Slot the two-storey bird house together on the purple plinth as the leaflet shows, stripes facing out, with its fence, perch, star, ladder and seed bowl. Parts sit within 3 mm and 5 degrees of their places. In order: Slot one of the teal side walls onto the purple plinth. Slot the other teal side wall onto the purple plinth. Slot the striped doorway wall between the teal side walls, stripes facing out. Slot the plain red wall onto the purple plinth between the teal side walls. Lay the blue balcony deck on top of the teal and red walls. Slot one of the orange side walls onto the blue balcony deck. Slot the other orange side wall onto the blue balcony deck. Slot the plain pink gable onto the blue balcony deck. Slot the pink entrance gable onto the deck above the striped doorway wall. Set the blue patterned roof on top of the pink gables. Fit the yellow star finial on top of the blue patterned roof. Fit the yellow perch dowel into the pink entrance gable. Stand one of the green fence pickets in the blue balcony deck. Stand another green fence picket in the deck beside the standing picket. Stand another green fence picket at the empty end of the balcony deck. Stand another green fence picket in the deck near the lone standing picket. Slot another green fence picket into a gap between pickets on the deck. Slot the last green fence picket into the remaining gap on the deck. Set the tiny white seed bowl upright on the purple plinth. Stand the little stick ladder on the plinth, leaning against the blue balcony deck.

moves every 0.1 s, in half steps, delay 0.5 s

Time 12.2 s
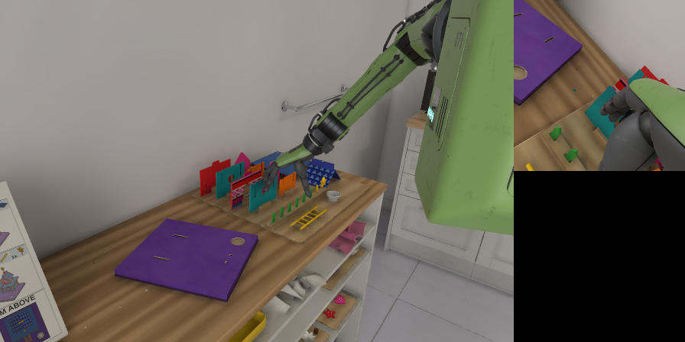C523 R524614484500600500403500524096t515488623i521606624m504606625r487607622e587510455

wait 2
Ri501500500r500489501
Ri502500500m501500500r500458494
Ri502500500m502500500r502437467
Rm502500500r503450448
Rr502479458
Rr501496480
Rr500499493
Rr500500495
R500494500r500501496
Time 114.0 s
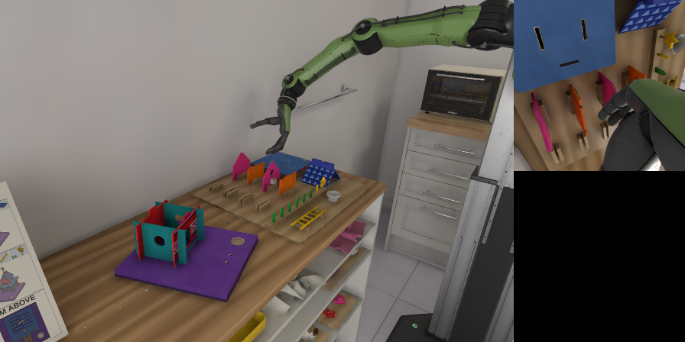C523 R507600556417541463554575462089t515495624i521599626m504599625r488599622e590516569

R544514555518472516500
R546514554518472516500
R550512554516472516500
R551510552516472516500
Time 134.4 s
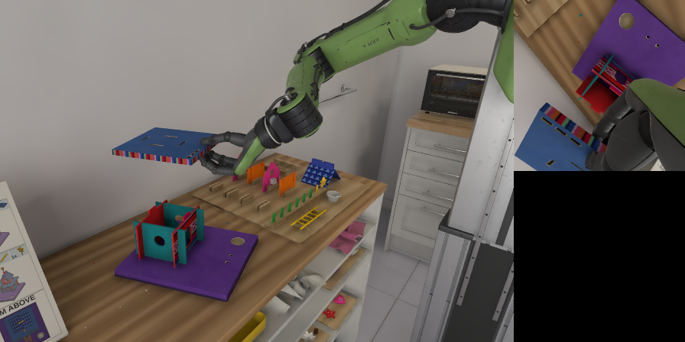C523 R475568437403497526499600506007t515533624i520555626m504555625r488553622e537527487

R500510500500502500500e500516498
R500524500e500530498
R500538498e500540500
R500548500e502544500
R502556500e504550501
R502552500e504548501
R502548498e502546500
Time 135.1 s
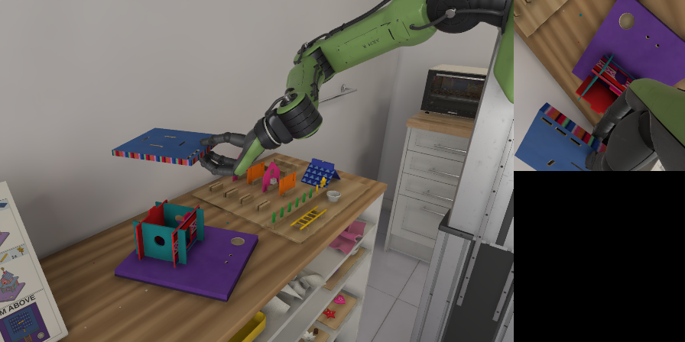C523 R475569438404497526499600506007t515533624i520555626m504555625r488553622e537528487

R502544498e500542500
R500546498e500544500
R500546500e500544500
R502546500e500544500
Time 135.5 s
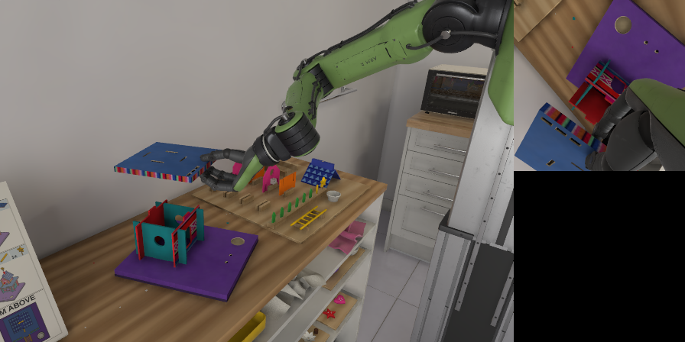C523 R475579438404498526499600506007t515533624i520555626m504555625r488553622e538538487

R502544498e500542500
R500544498e500544500
R500544498e500542500
R502538500e498540500
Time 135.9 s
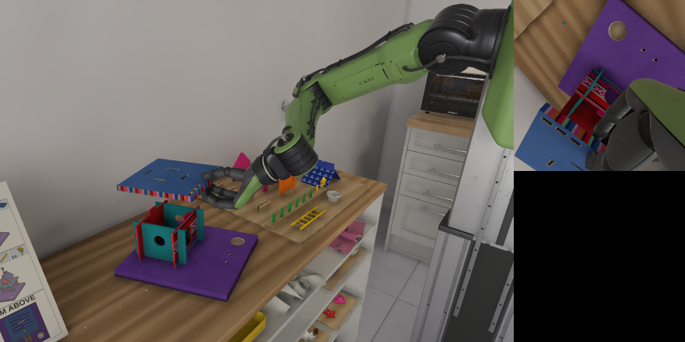C523 R475589438404498526500600506007t515533624i520555626m504555625r488553622e538549487

R502528500e496532501
R500514498e498518500
hold
hold
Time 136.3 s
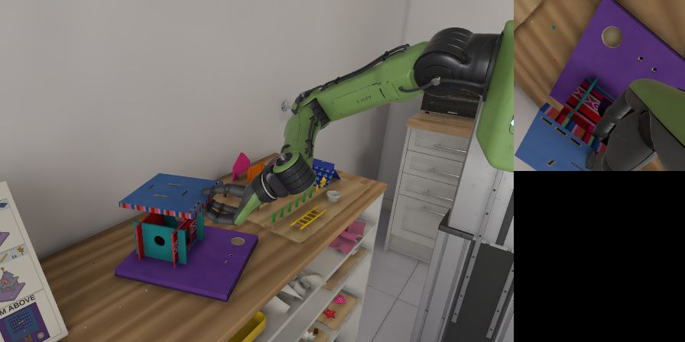C523 R475599438404498526500600506007t515533624i520555626m504555625r488553622e538559487

hold
hold
R500498502500498502500
R503496504
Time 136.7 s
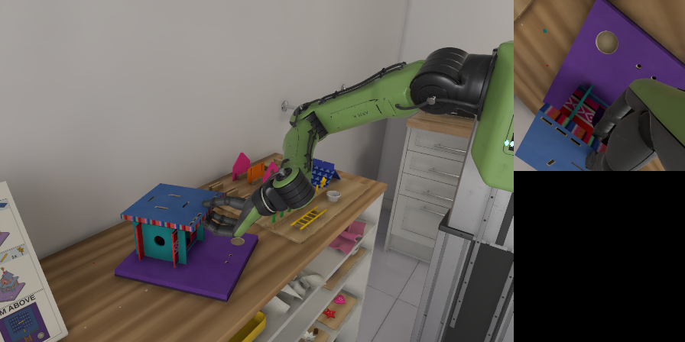C523 R475606437404497526499600507007t515533624i520555626m504555625r488553622e537566487

Rt501519493m500498499
hold
hold
R498500500
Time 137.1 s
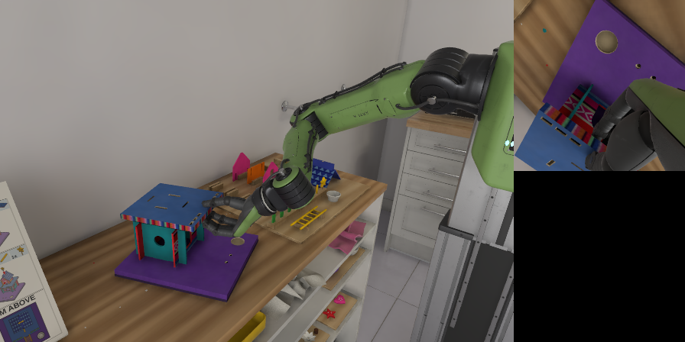C523 R475605437404497526499600506007t515533624i520555626m504555625r488553622e537566487

R498500500502500500500
hold
hold
hold
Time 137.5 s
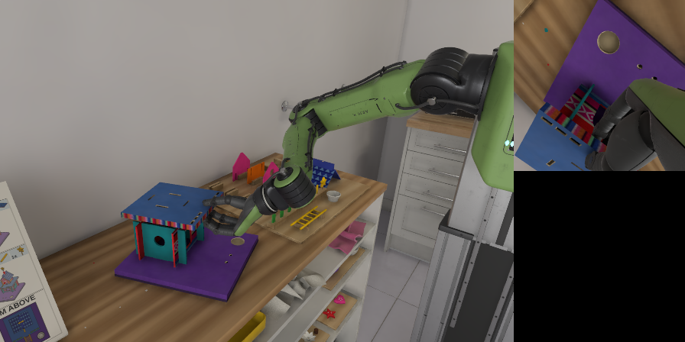C523 R475605438403496526498600507007t515533624i521555626m504555625r488553622e537564487

R500508500e498506500
R500524500e498520500
R500534500e498532500
R500530500e498530500
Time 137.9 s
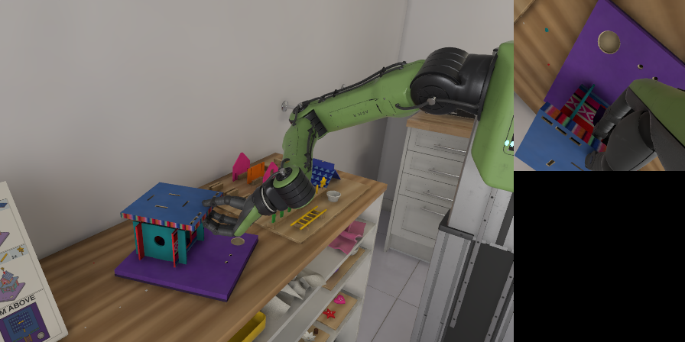C523 R475605438403497526498600507007t515533624i521555626m504555625r488553622e537564487

R500518498e498518500
hold
hold
hold
